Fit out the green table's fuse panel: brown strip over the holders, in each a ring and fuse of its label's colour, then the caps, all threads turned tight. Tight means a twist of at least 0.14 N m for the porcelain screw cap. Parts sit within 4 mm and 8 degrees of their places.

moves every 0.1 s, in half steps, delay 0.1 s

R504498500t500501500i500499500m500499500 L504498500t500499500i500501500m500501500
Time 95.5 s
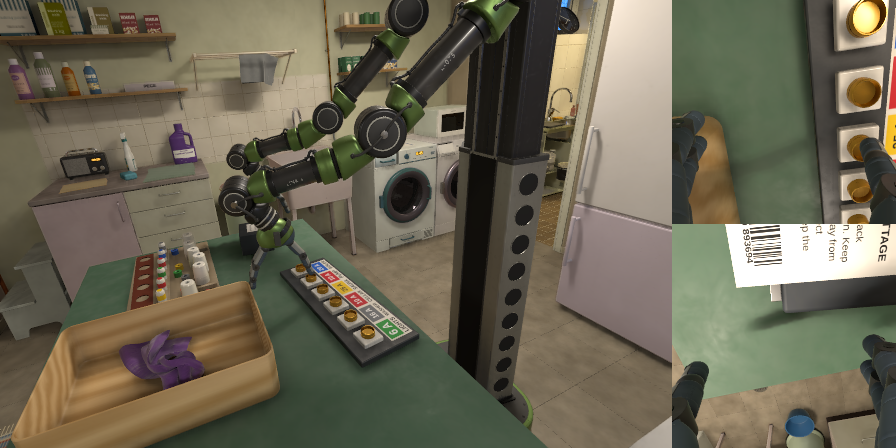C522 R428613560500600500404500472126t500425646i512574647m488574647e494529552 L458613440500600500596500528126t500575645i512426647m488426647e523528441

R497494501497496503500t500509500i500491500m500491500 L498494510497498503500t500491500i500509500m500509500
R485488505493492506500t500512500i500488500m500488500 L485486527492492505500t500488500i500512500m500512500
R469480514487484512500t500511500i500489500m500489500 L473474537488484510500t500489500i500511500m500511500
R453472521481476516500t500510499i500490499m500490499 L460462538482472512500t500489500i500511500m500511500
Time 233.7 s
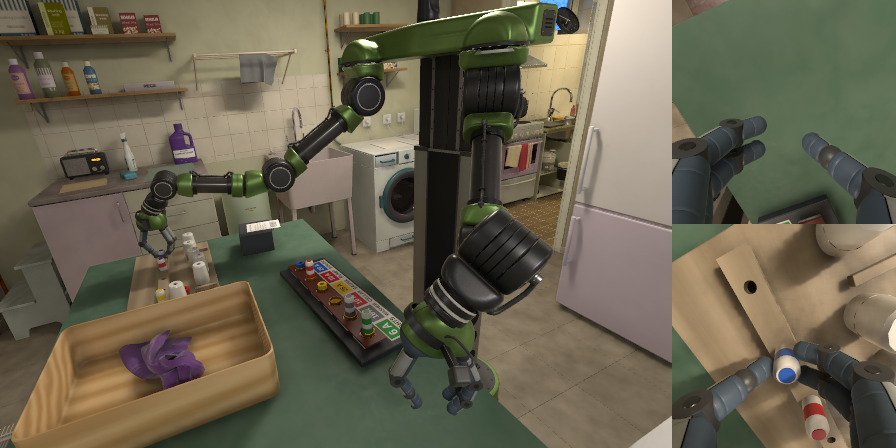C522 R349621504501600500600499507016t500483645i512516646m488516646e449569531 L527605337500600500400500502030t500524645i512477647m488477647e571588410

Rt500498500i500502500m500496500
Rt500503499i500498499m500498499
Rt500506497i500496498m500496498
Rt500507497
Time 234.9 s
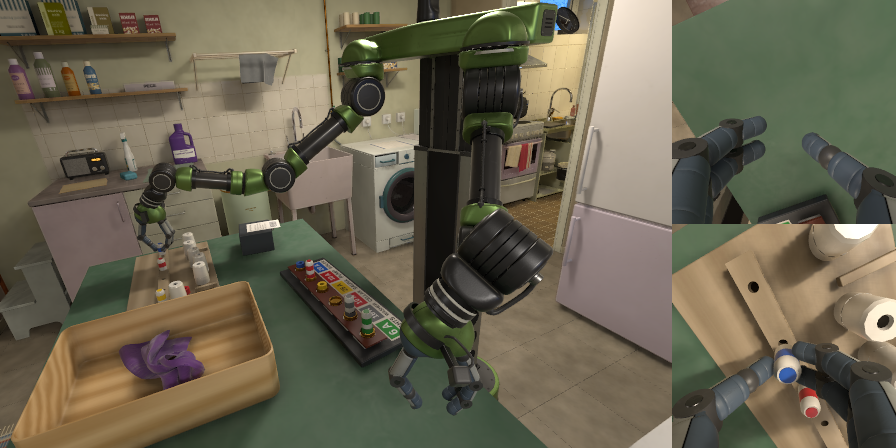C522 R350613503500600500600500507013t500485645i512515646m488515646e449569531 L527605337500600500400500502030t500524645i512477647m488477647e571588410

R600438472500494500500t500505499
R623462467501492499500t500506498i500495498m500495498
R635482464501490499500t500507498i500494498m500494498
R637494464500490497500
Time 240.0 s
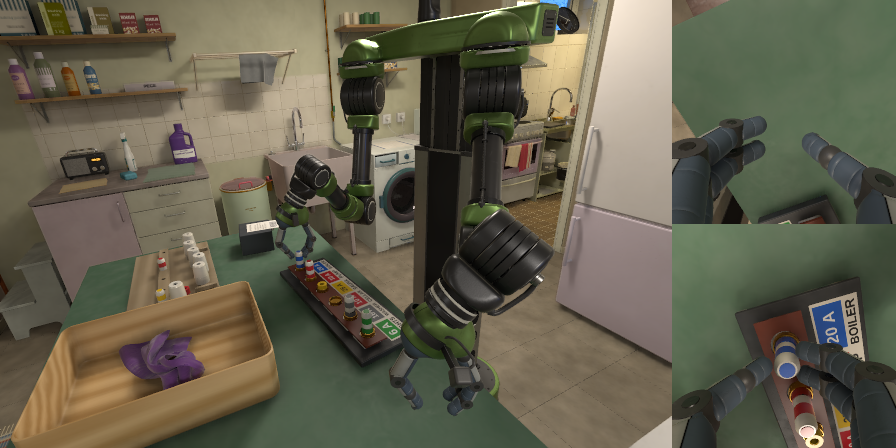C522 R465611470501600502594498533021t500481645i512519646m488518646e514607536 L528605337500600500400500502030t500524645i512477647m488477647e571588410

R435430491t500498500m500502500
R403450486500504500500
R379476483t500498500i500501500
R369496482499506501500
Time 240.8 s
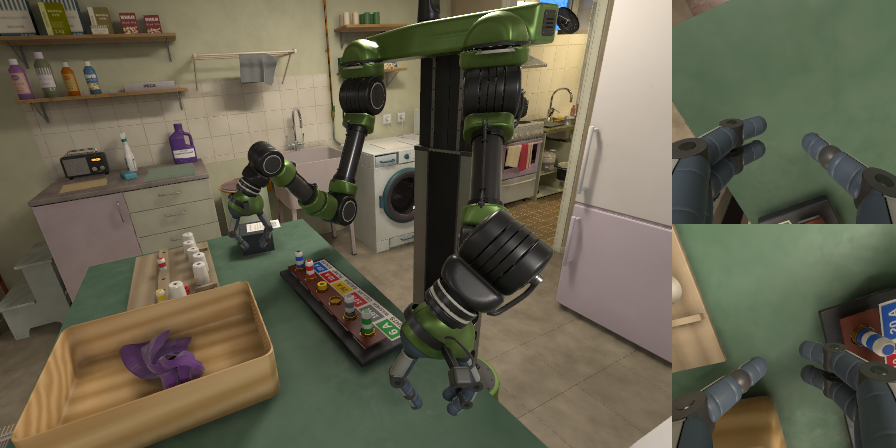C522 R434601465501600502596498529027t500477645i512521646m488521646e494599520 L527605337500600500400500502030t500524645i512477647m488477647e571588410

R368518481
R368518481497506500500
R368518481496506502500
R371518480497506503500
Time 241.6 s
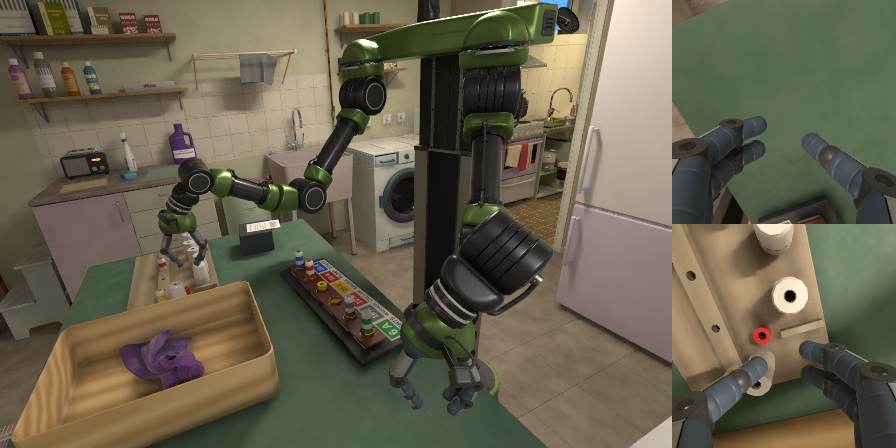C522 R391607458501600501597499523027t500477645i512521646m488521646e471582512 L527605337500600500400500502030t500524645i512477647m488477647e571588410

R480522498
hold
hold
hold
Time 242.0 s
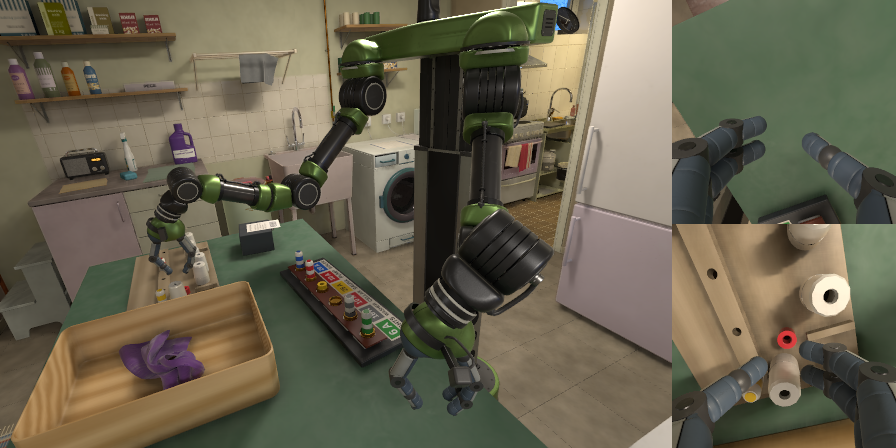C522 R385611457501600500597499523027t500477645i512521646m488521646e468579512 L527605337500600500400500502030t500524645i512477647m488477647e571588410

R501500501
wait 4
R501498501
hold
hold
R503516503
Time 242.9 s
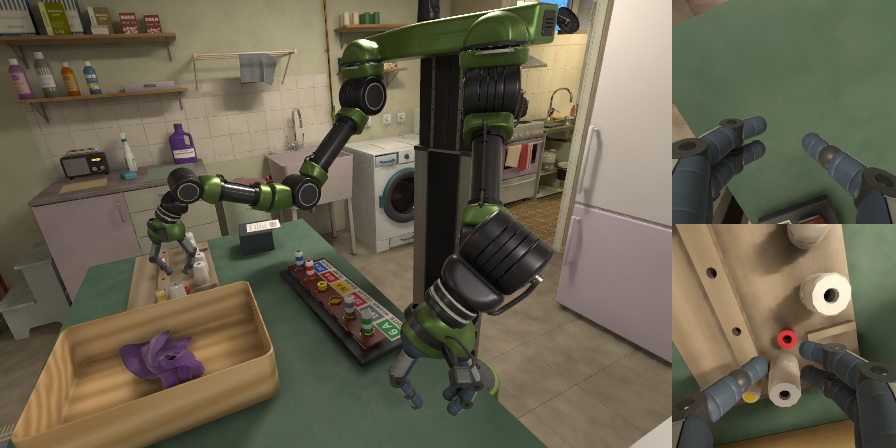C522 R385612457500600500597500523027t500477645i512521646m488521646e468579512 L527605337500600500400500502030t500524645i512477647m488477647e571588410

R503534503500502500500
R503558503
R500568503
R500562503
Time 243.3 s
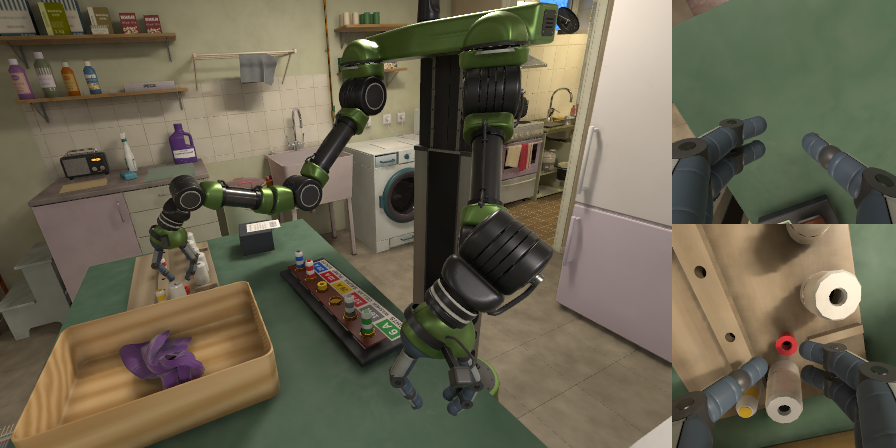C522 R385618457500600500597500522027t500477645i512521646m488521646e469580512 L527605337500600500400500502030t500524645i512477647m488477647e571588410

R502550504t500502500i500498500m500498500
R504528504m500499500
Rm500498500
Rt500502500
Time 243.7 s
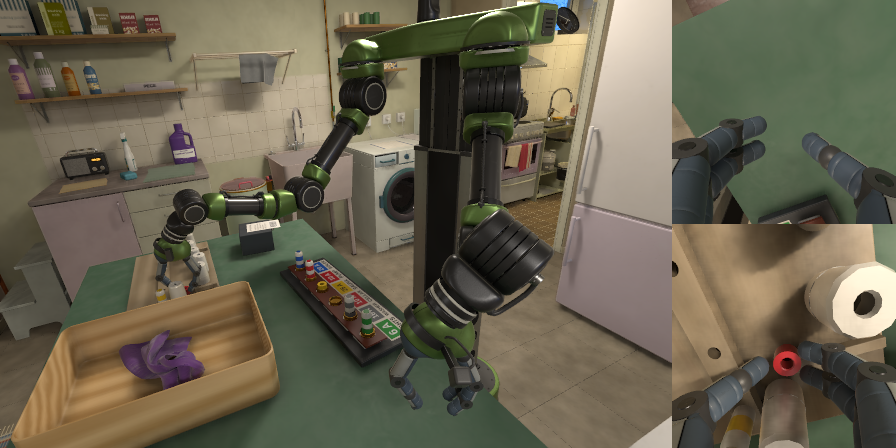C522 R385626457501600500598499522024t500479645i512520646m488520646e470582513 L527605337500600500400500502030t500524645i512477647m488477647e571588410

R503498503t500501500
Rt500502500i500498500m500499500
Rt500502500m500498500
Rt500504500i500496500m500496500
Rt500504500i500496500
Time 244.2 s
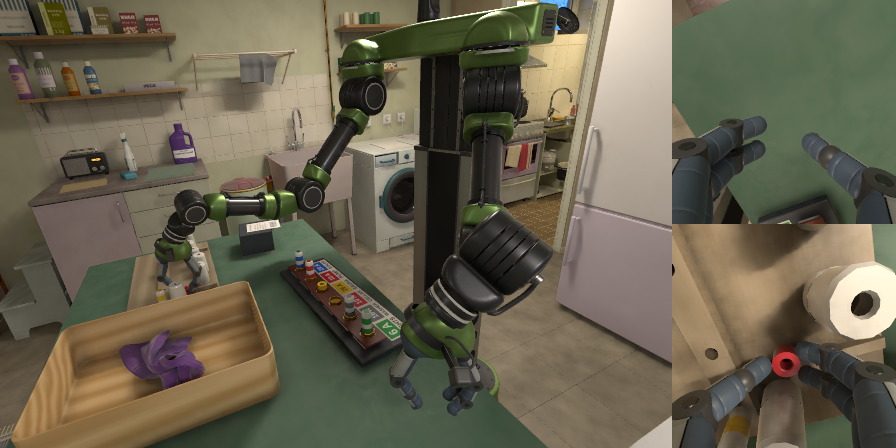C522 R386626457500600500597500522020t500481645i512518646m488518646e471582513 L527605337500600500400500502030t500524645i512477647m488477647e571588410

Rt500499500i500501500m500496500
Rt500501500i500499500m500499500
Rt500505498i500496499m500498499
Rt500509497i500494498m500496498
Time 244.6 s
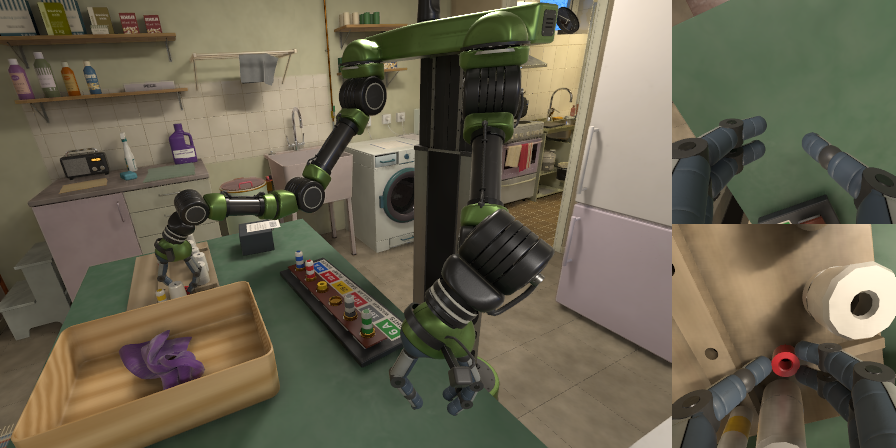C522 R386626457500600500597500522019t500481646i512518647m488516646e471582513 L527605337500600500400500502030t500524645i512477647m488477647e571588410

R501496501t500505498i500497499m500498499
R501482501t500505499i500496499m500497499
R501462501
R510432498t500505498i500495498m500496499
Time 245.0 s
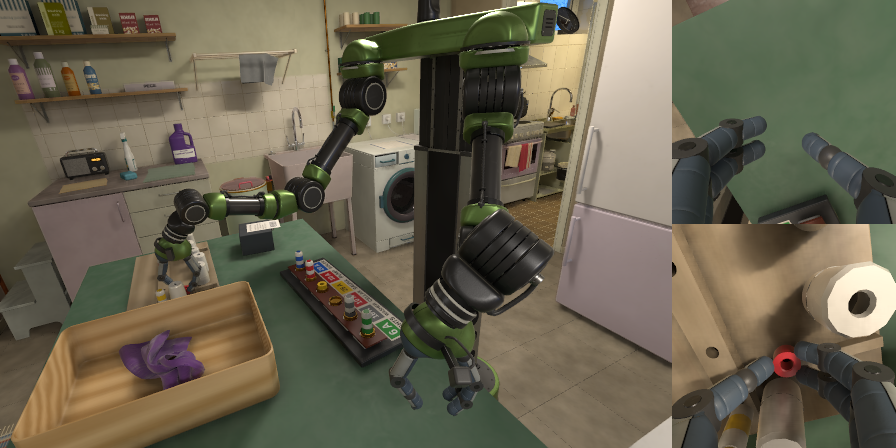C522 R386625457500600500598500522017t500483645i512517647m488517646e471582513 L527605337500600500400500502030t500524645i512477647m488477647e571588410

R525412496t500506498i500494498m500495499
R558410485
R590422477
R615444471t500507498i500493498m500494498
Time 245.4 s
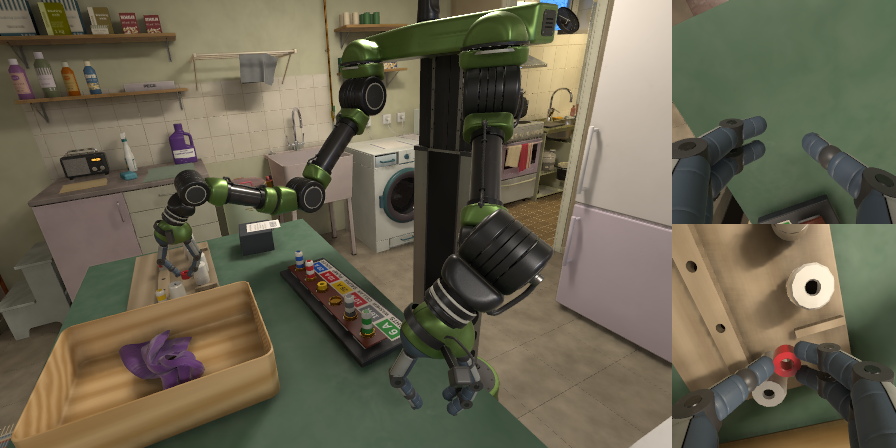C522 R391611455500600500597500522016t500483645i512517646m488516646e471582512 L527605337500600500400500502030t500524645i512477647m488477647e571588410

R628464466t500508497
R635478464
R636486463m500494498
R636488463
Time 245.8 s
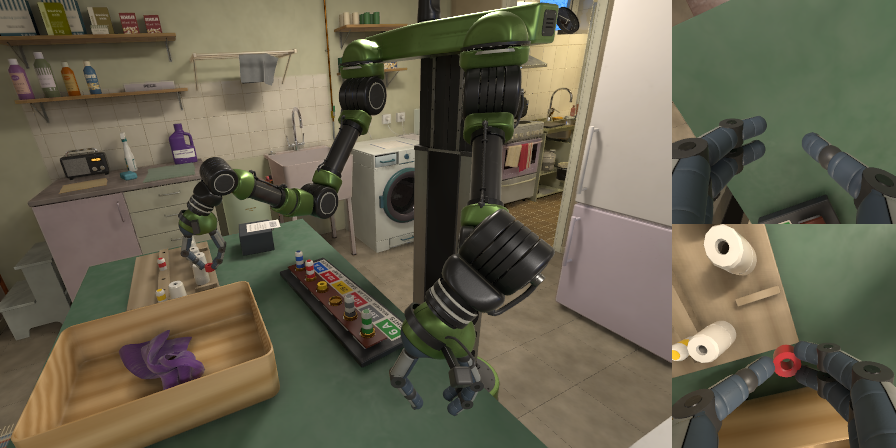C522 R412605449500600500597500522016t500484645i512517646m488516646e481587510 L528605337500600500400500502030t500524645i512477647m488477647e571588410

R636488463
R637488464
R637486464
R635486464
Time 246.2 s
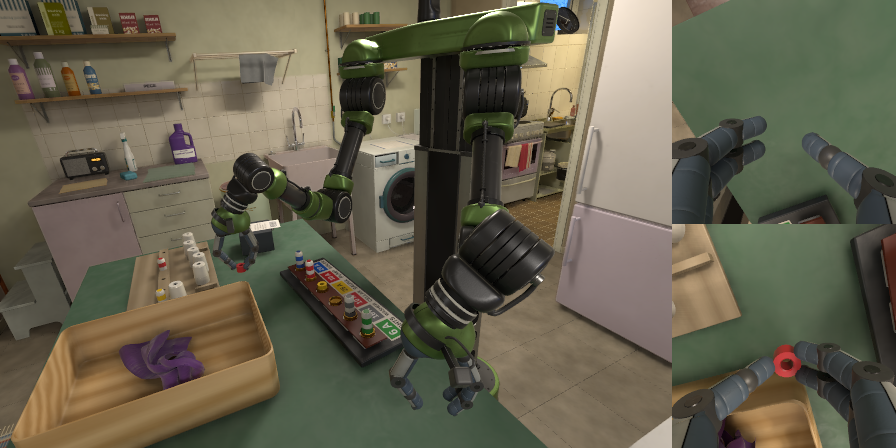C522 R435603442500600500598500522016t500484645i512517646m488516646e492592508 L528605337500600500400500502030t500524645i512477647m488477647e571588410

R635486464
R635488464
R636488463
R636488463
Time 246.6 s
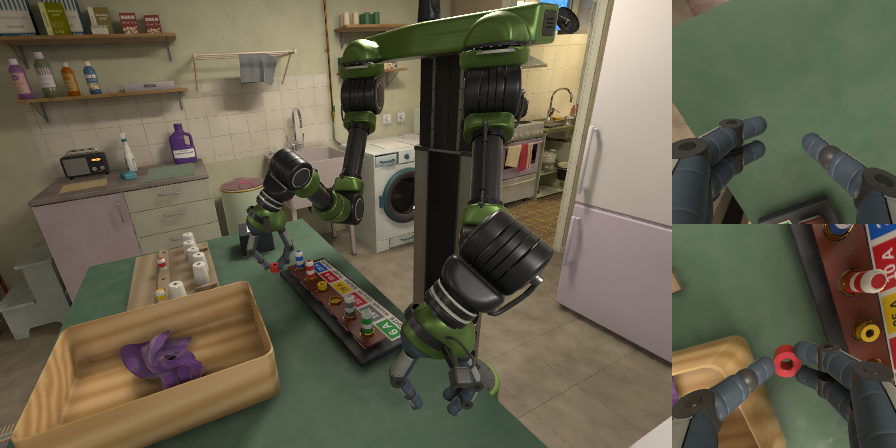C522 R458601436500600500598500522016t500484645i512517646m488516646e502594506 L528605337500600500400500502030t500524645i512477647m488477647e571588410

R635492464
R632506464
R623528467
R595558477
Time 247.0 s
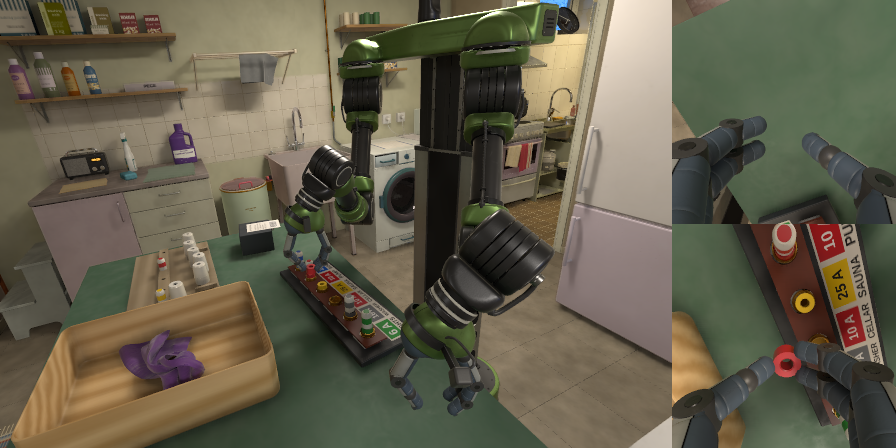C522 R481601429500600500598500522016t500484645i512517646m488516646e511594503 L528605337500600500400500502030t500524645i512477647m488477647e571588410

R562580487
R530578495
R511562500
R503536503
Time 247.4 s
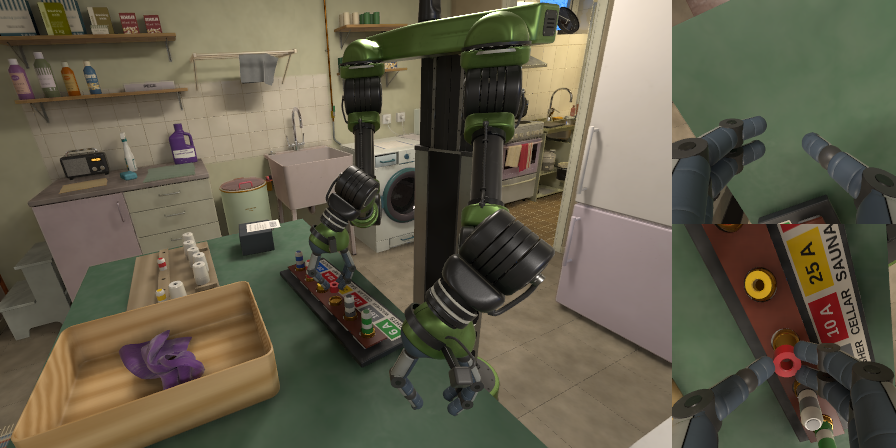C522 R491613426500600501598500522016t500484645i512517646m488516646e517596506 L528605337500600500400500502030t500524645i512477647m488477647e571588410

R500516503
hold
hold
hold
hold
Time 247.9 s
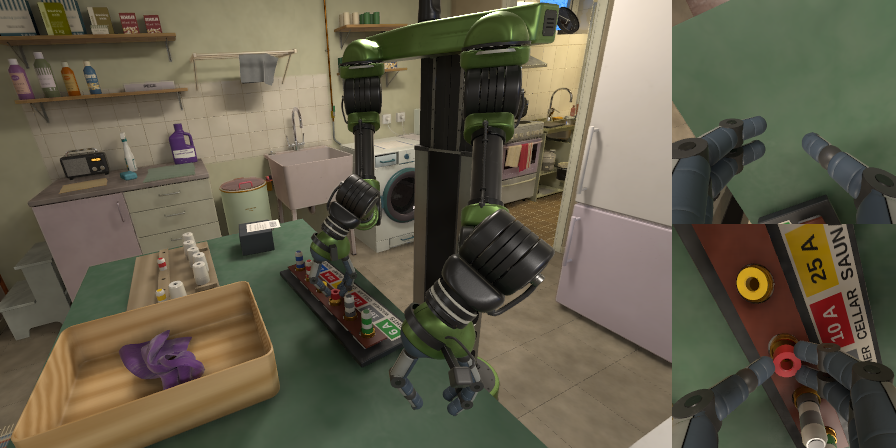C522 R491616426500600500597500522016t500484645i512517646m488516646e517597508 L528605337500600500400500502030t500524645i512477647m488477647e571588410

hold
R499498504
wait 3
R499500504501498496500
R497504503500498492500
R497506503t500507498i500492497m500493497
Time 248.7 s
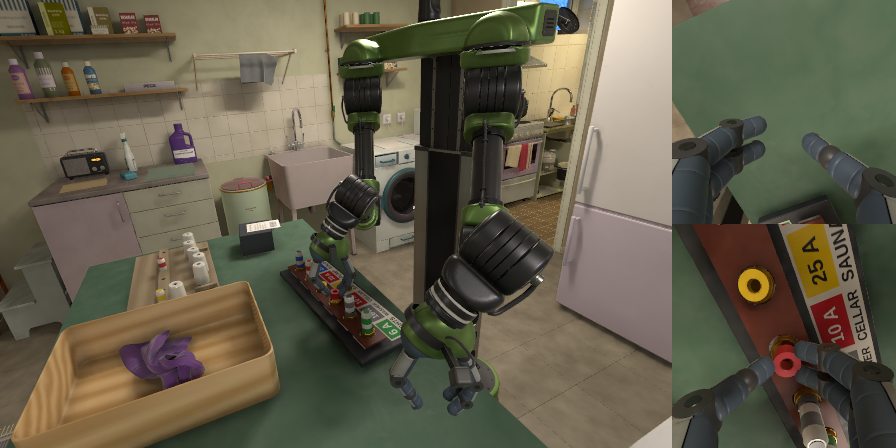C522 R491616426501600501597499523016t500484645i512517646m488516646e517597508 L528605337500600500400500502030t500524645i512477647m488477647e571588410

R499510504
R500512503
R500514503
hold
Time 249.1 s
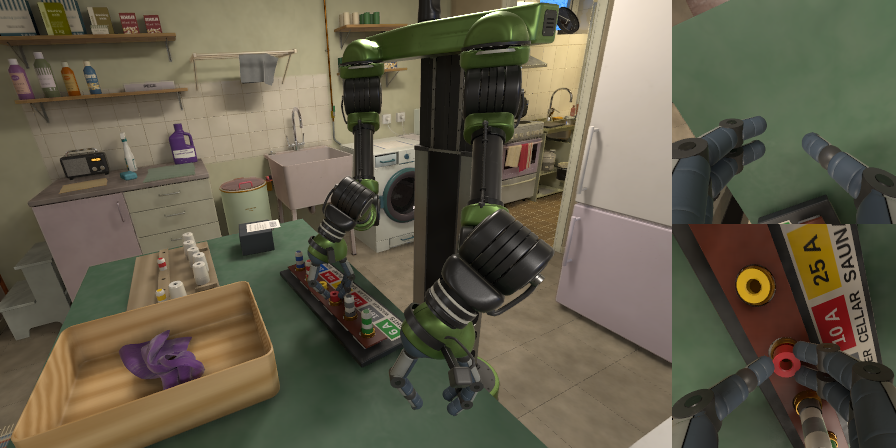C522 R491618426504600500597496523015t500483645i512516646m488516646e517597508 L527605337500600500400500502030t500524645i512477647m488477647e571588410

R500506503
hold
hold
hold
Rt500506498i500495499m500495499
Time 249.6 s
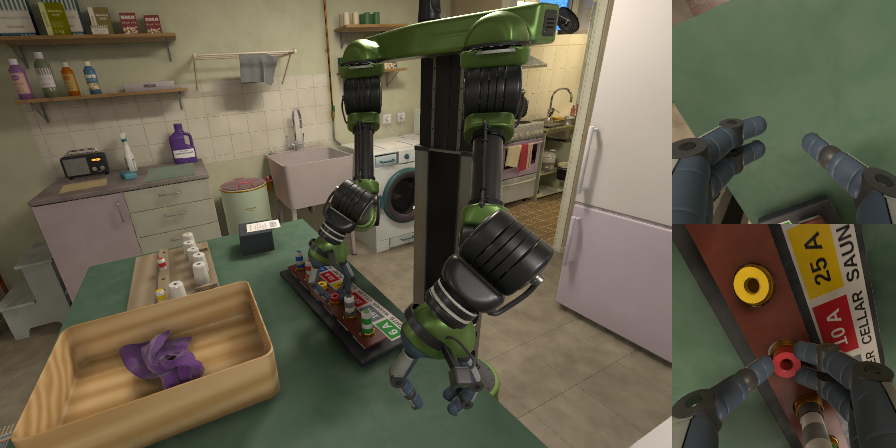C522 R491619426504600500597496523015t500483645i512516646m488516646e517598509 L528605337500600500400500502030t500524645i512477647m488477647e571588410

Rt500502500i500498500m500498500
Rt500499500i500501500m500501500
Rt500498500i500502500m500502500
Rt500497500i500503500m500503500
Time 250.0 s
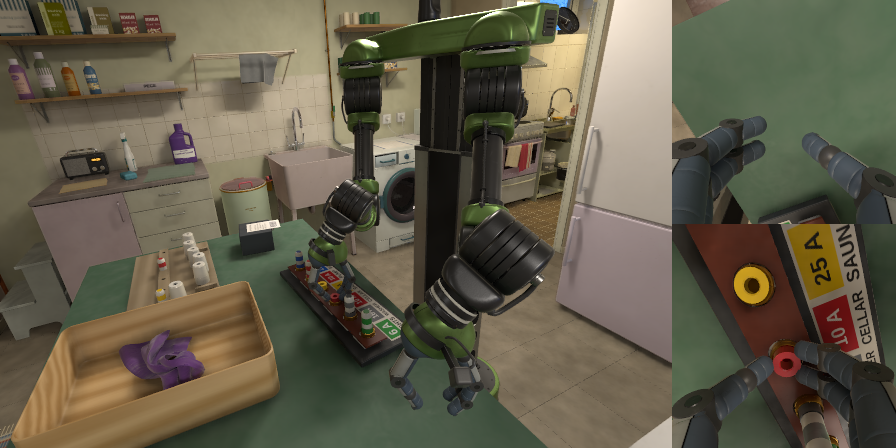C522 R491619426504600500597496523018t500482645i512518647m488517646e517598509 L528605337500600500400500502030t500524645i512477647m488477647e571588410

Rt500497500i500503500m500503500
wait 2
Rt500498500m500501500
Ri500501500m500501500
Rm500501500
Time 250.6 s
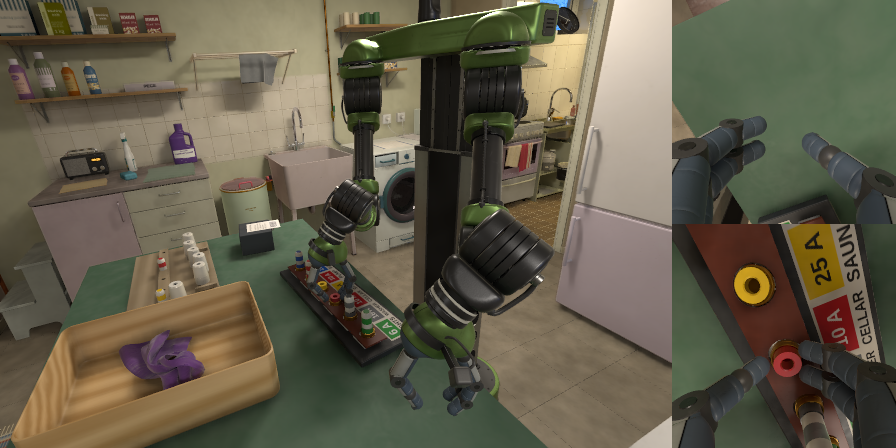C522 R491619426504600500597496523025t500478645i512521647m488520646e517598509 L527605337500600500400500502030t500524645i512477647m488477647e571588410

Rt500499500m500501500
hold
Rm500501500
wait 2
R496482504
R489468509t500499500i500501500m500501500
R462456520
R435456532500502500500
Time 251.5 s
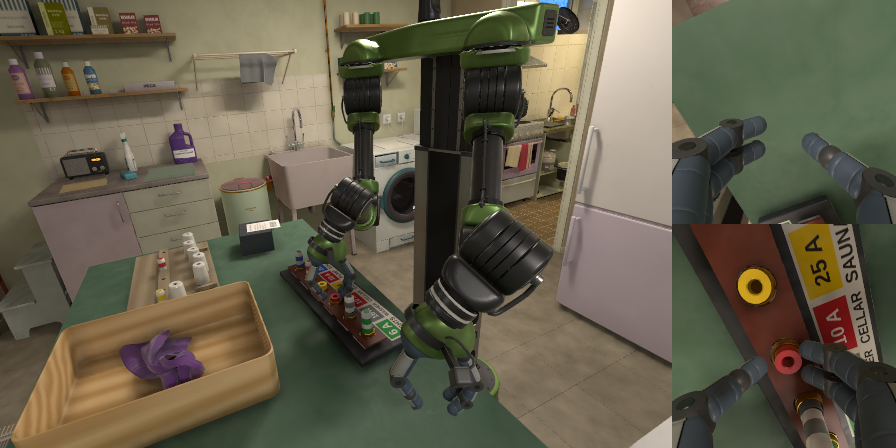C522 R490617427504600500597496523028t500477645i512522647m488522646e516597508 L528605337500600500400500502030t500524645i512477647m488477647e571588410

R405464546
R389476555500504500500
R379486559
R378492561500504503500
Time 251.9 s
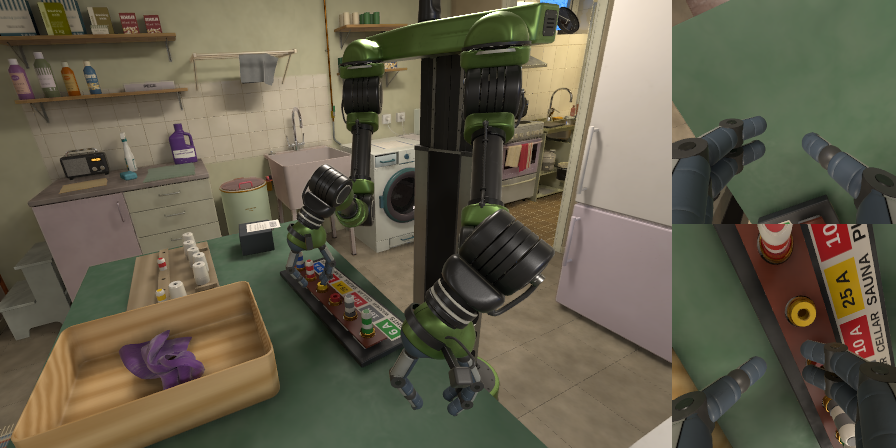C522 R477611433504600500597496522029t500476646i512522647m488523646e511597509 L527605337500600500400500502030t500524645i512477647m488477647e571588410

R376494560
R376494560
R376494560500502503500
R376494559
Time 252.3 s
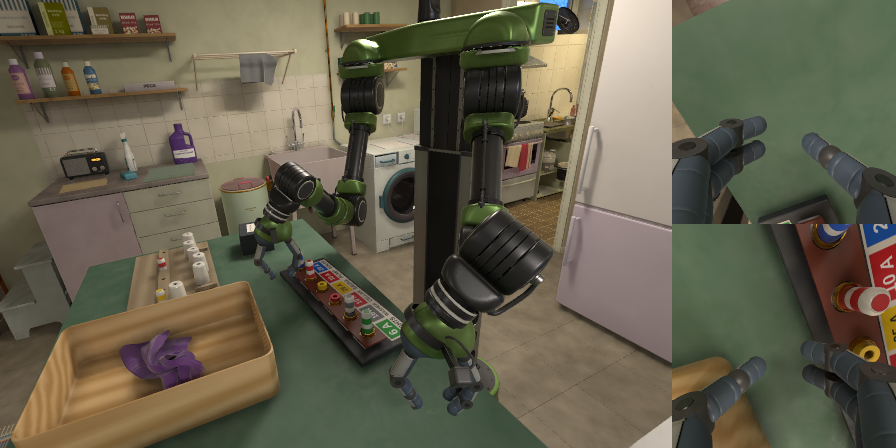C522 R456610442504600500598496520029t500476646i512522647m488523646e503598513 L528605337500600500400500502030t500524645i512477647m488477647e571588410

R376494559500504503500
R375494561
R375494561
R378494561499504501500
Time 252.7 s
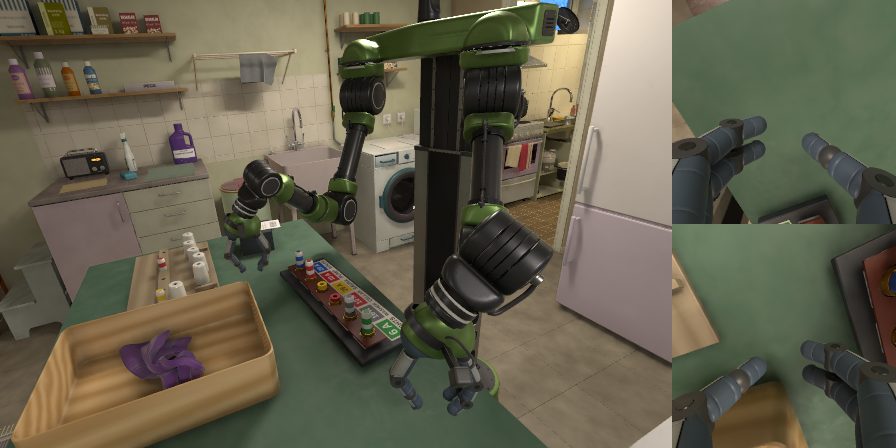C522 R435609452503600500598497519029t500476646i512522647m488523646e495596515 L527605337500600500400500502030t500524645i512477647m488477647e571588410

R378494561
R376494559
R376492559500502503500
R375494561500504503500
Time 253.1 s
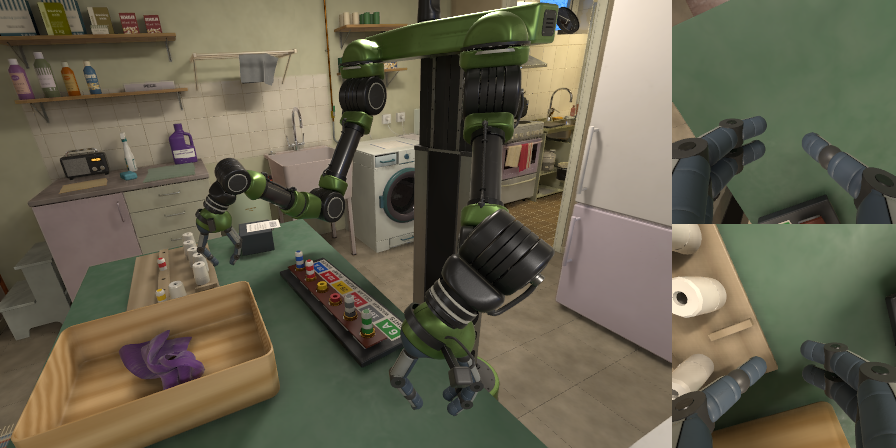C522 R413609462503600500598497517029t500476646i512522647m488523646e485593517 L527605337500600500400500502030t500524645i512477647m488477647e571588410

R376494562
R378494561
R378492561500502503500
R376494559500504503500
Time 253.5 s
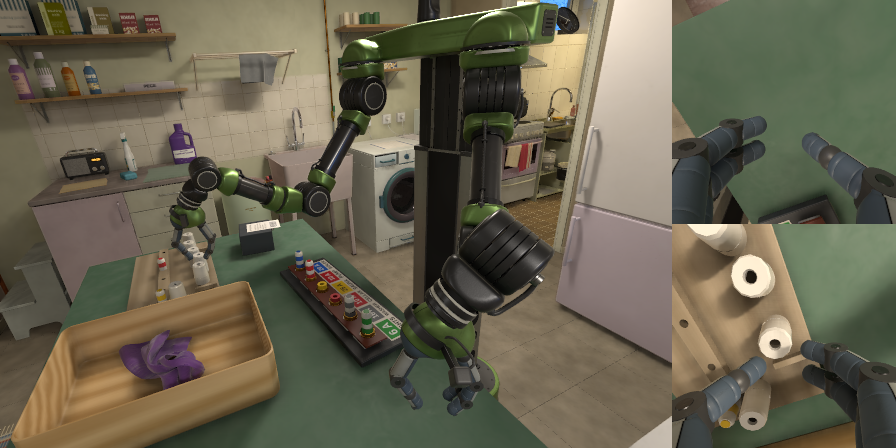C522 R392608471502600500599498515029t500476646i512522647m488523646e473587519 L527605337500600500400500502030t500524645i512477647m488477647e571588410

R376494559
R379496559500504503500
R387500556
R400506549
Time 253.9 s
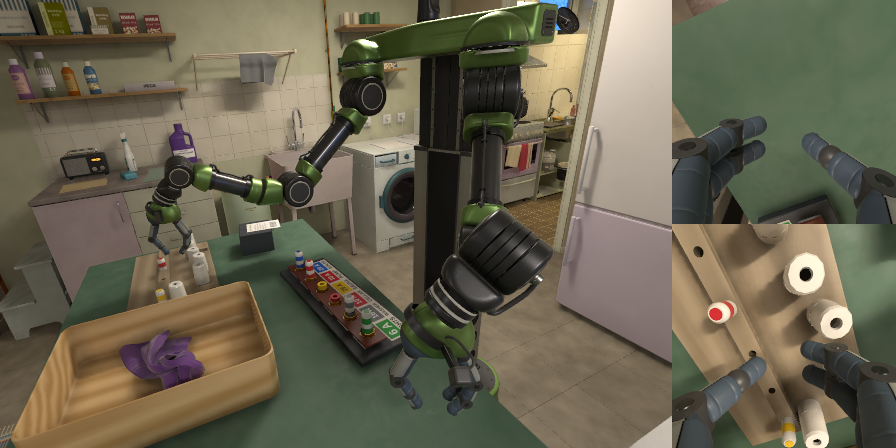C522 R371607481502600501599498514029t500476646i512522647m488523646e461578521 L527605337500600500400500502030t500524645i512477647m488477647e571588410

R428514536499502501500
R454520523
R481516512
hold
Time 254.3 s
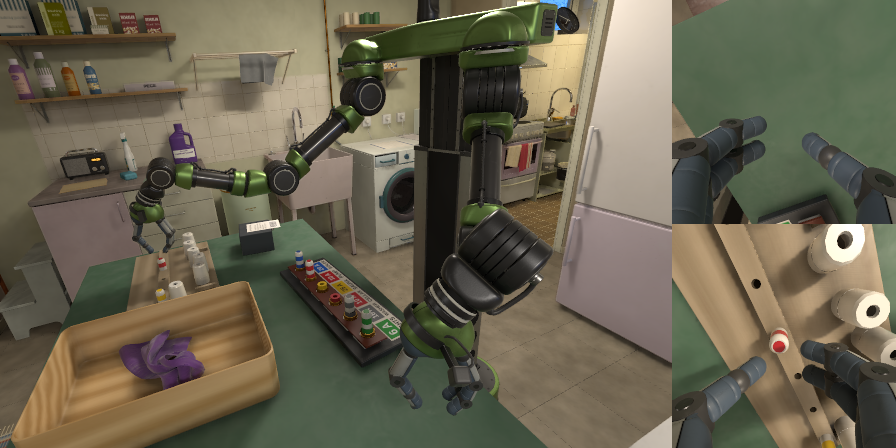C522 R357609488502600500599498512029t500476646i512522647m488523646e452569523 L527605337500600500400500502030t500524645i512477647m488477647e571588410

R500500503
hold
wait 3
R503500500
hold
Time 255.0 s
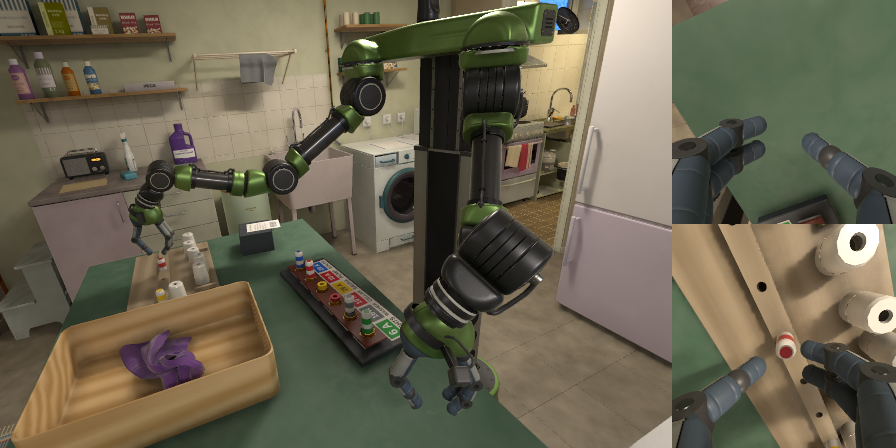C522 R356611488501600500599499512029t500476646i512522647m488523646e451569524 L527605337500600500400500502030t500524645i512477647m488477647e571588410

hold
R503498503
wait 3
R501510501499500501500
R501524501
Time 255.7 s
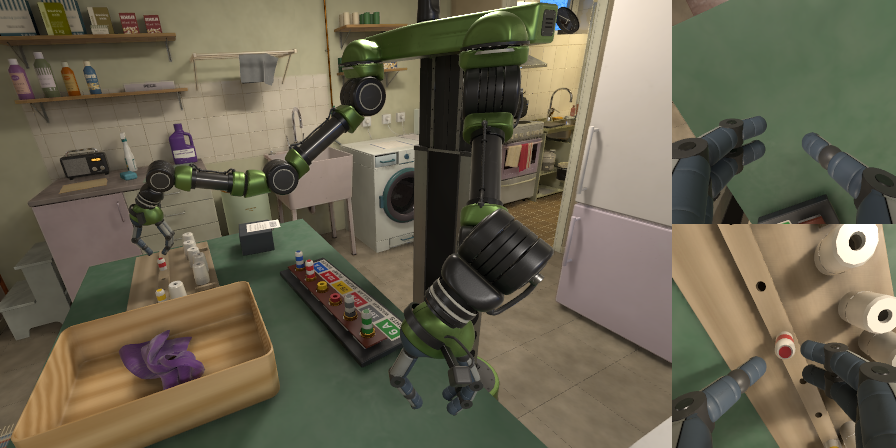C522 R356611488501600500599499512029t500476646i512522647m488523646e452569524 L527605337500600500400500502030t500524645i512477647m488477647e571588410

R501540501
R501548501t500504500i500497500m500496500
R501544501t500503499i500497499m500498500
R501534501t500503500i500497500m500498500
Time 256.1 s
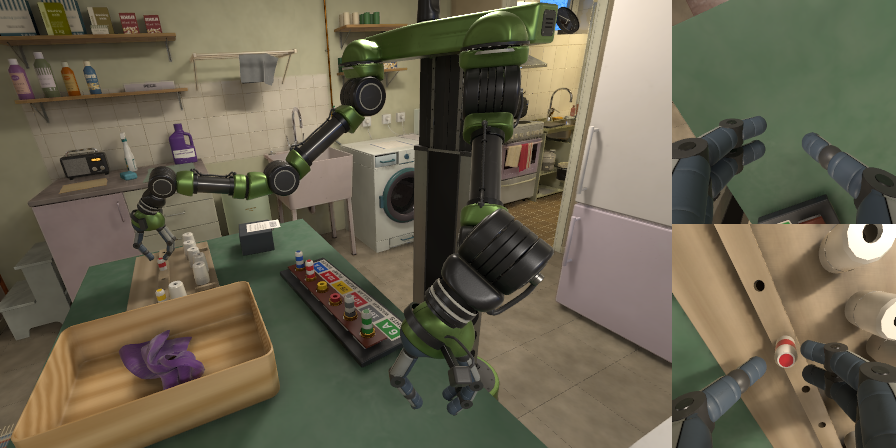C522 R356616488501600500599499512028t500477645i512522647m488522646e452570524 L527605337500600500400500502030t500524645i512477647m488477647e571588410

R501518501t500502500m500499500
Rt500505499i500496499m500496499
R503500503t500501500i500499500m500499500
Rt500504499i500496499m500497499
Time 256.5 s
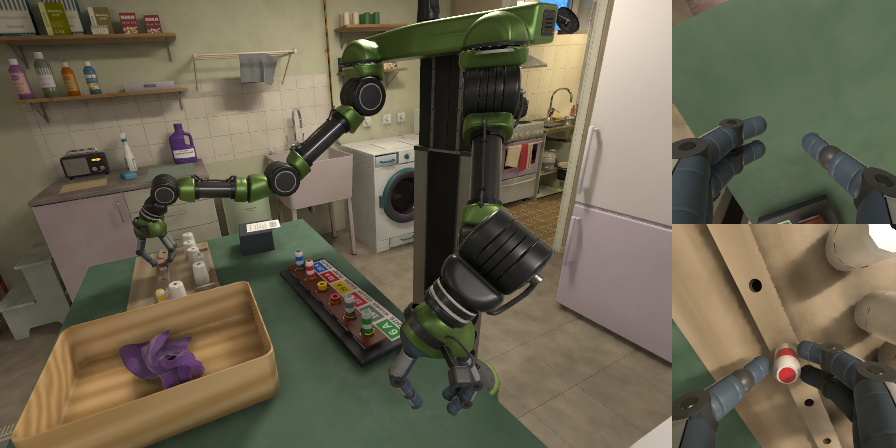C522 R356621488501600500599499512022t500481645i512519646m488520646e453571524 L527605337500600500400500502030t500524645i512477647m488477647e571588410

Rt500503501i500496501m500497501
hold
Rt500501501i500496501m500497501
Ri500499500m500499500
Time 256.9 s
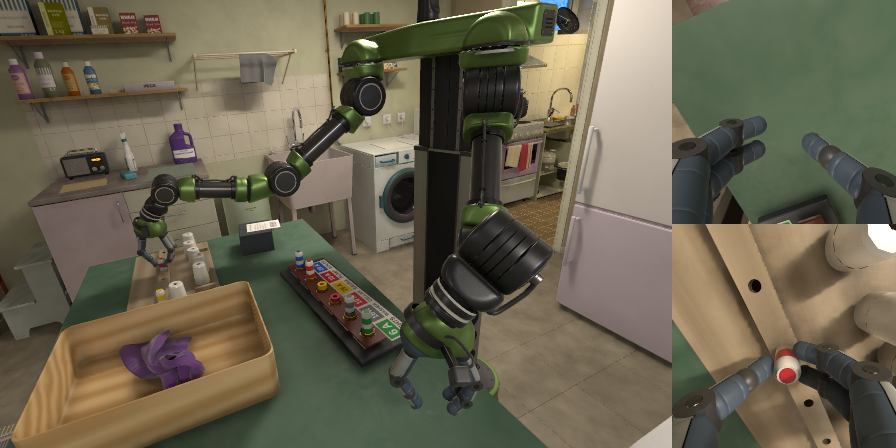C522 R356621488500600500599500512015t500484646i512516647m488517647e453571524 L527605337500600500400500502030t500524645i512477647m488477647e571588410

Rt500504498i500497498m500497498
R501500501t500508497i500495498m500495498
Rt500510496i500493497m500493498
R501498501m500494498
R501494501i500492497m500493498
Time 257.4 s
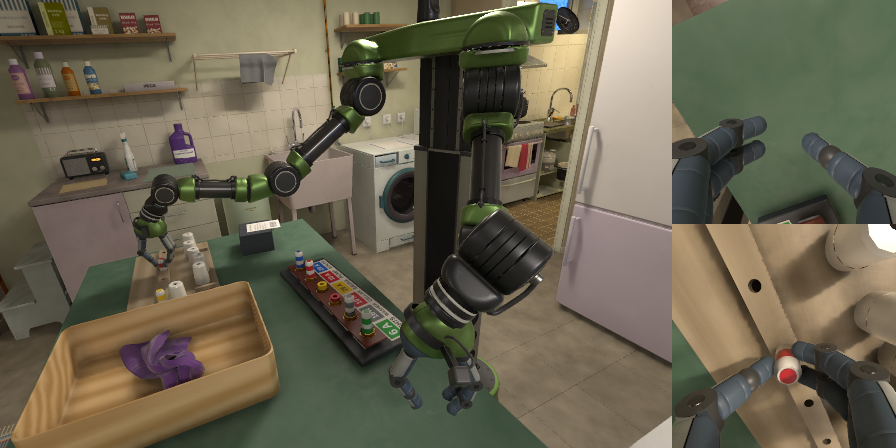C522 R356621488501600500599500512013t500485645i512515647m488516646e453571524 L527605337500600500400500502030t500524645i512477647m488477647e571588410

R501488501
R501474501
R506458500
R522436494
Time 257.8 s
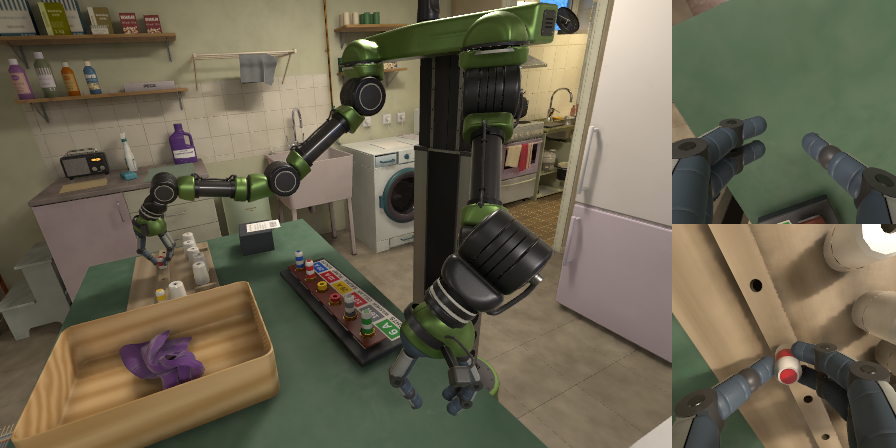C522 R356619488501600500599499512012t500486645i512515646m488516646e453571524 L527605337500600500400500502030t500524645i512477647m488477647e571588410

R543422483
R575428469501498501500
R602446455500496500500
R623472448500494500500
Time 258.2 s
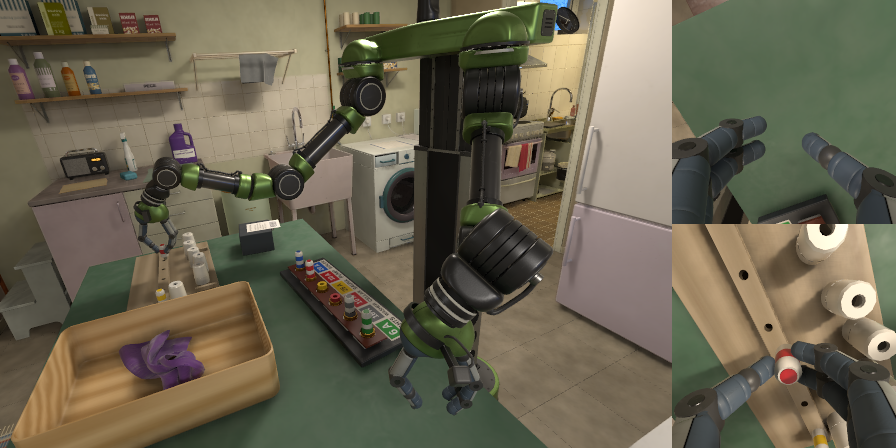C522 R363607484500600500599500513012t500486645i512514646m488516646e456574523 L527605337500600500400500502030t500524645i512477647m488477647e571588410

R628486445
R631496442501496499500
R630500443501496499500
R631502442501496499500
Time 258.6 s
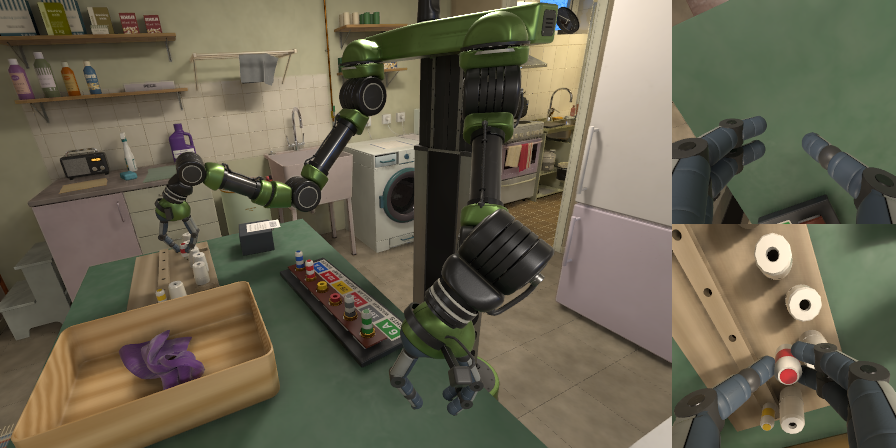C522 R385605475499600500599501515012t500486645i512514646m488516646e468584520 L527605337500600500400500502030t500524645i512477647m488477647e571588410

R631502445500496497500
R632500443500496497500
R631500444499496499500
R630500443500494500500
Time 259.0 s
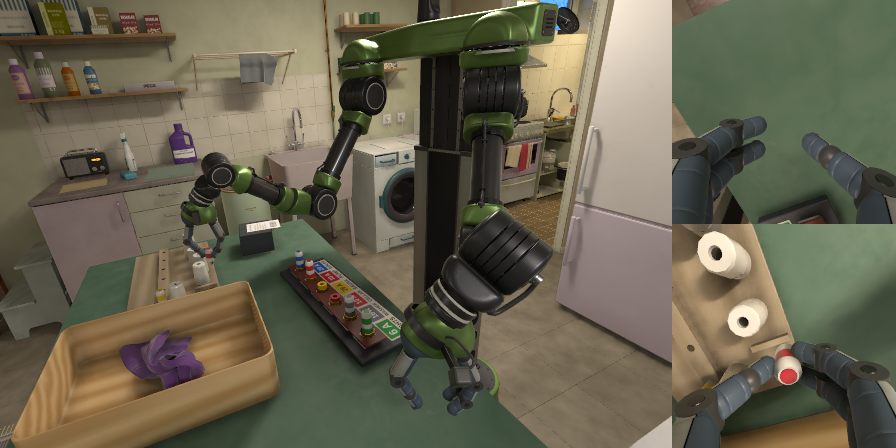C522 R407605465500600500598500518012t500486645i512514646m488516646e480591518 L527605337500600500400500502030t500524645i512477647m488477647e571588410

R630500443
R630500443501496499500
R630500443500496497500
R628498445500496497500
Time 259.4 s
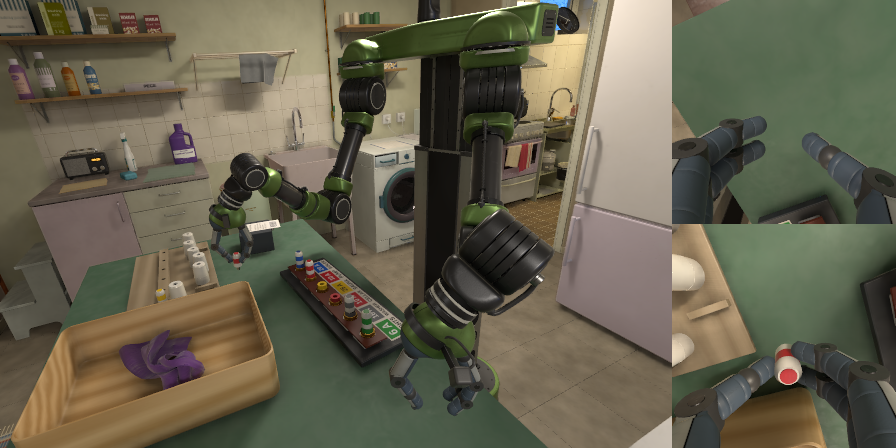C522 R429605455499600500598501520012t500486645i512514646m488516646e491595516 L528605337500600500400500502030t500524645i512477647m488477647e571588410

R628500445499496499500
R628500445500496500500
R628500445500494500500
R628498445
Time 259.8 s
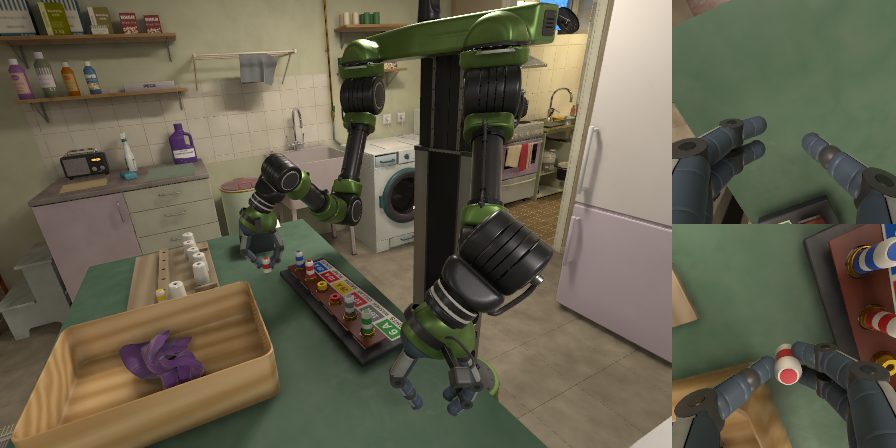C522 R450605445499600500597501523012t500486645i512514646m488516646e500597513 L528605337500600500400500502030t500524645i512477647m488477647e571588410

R630500446500496497500
R630500443499496499500
R628502445499494499500
R620504448
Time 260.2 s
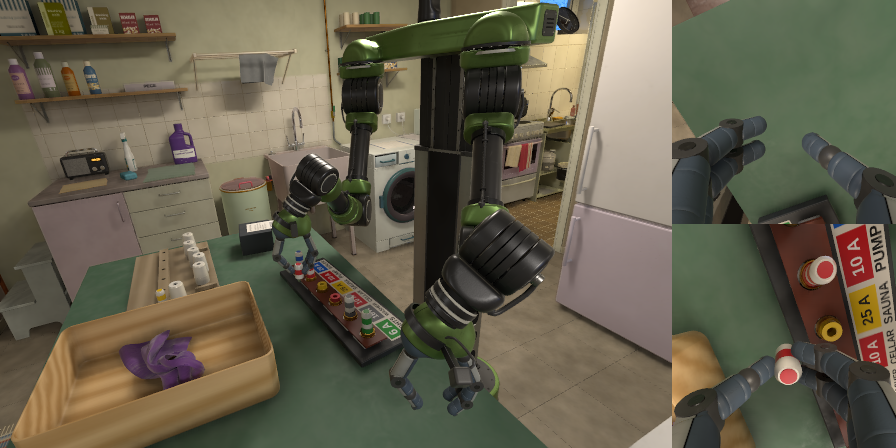C522 R472605435499600500597501525012t500486645i512514646m488516646e509597509 L528605337500600500400500502030t500524645i512477647m488477647e571588410

R607510455501496499500
R580518468
R550522478
R524518492
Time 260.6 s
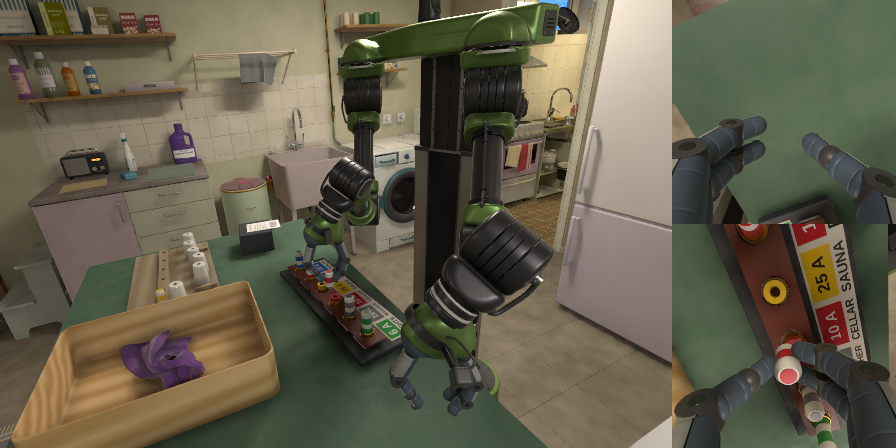C522 R489608427500600501596500528012t500486645i512514646m488516646e516596506 L528605337500600500400500502030t500524645i512477647m488477647e571588410

hold
hold
R500500503
hold
hold
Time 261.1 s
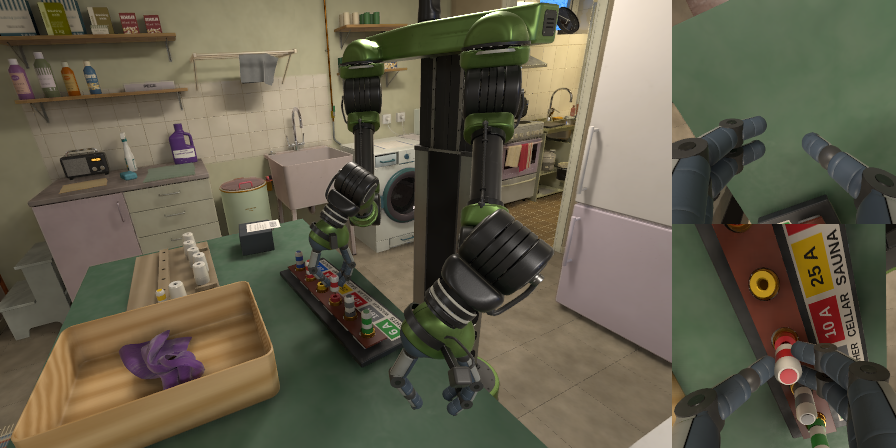C522 R491610426500600500596500528012t500486645i512514646m488516646e517596506 L527605337500600500400500502030t500524645i512477647m488477647e571588410

hold
hold
R499498504
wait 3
R500502503497500497500
R500506503496500493500
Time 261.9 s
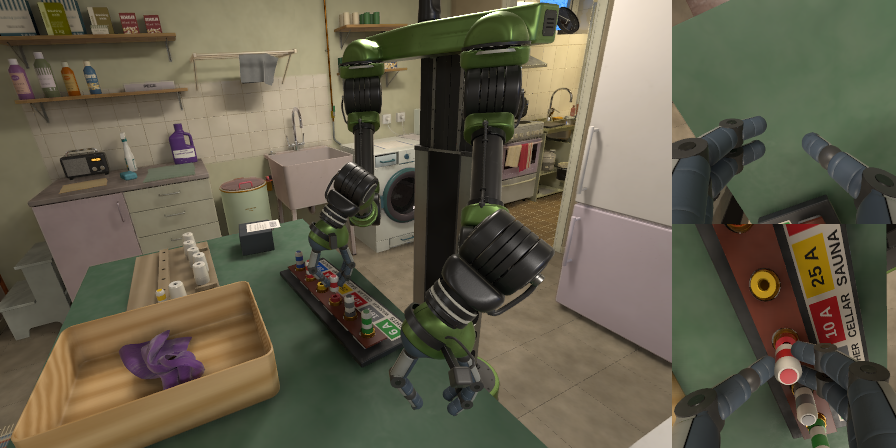C522 R491610426500600500596500528012t500486645i512514646m488516646e517596506 L528605337500600500400500502030t500524645i512477647m488477647e571588410

R499512504
R499516504
R500518503499500499500
R500518503
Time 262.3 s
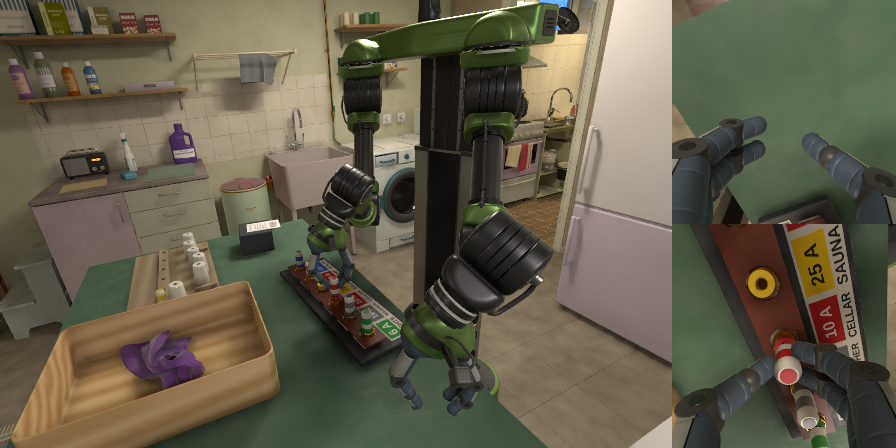C522 R491611426503600499596497528012t500486645i512514646m488516646e516597507 L527605337500600500400500502030t500524645i512477647m488477647e571588410

hold
hold
hold
hold
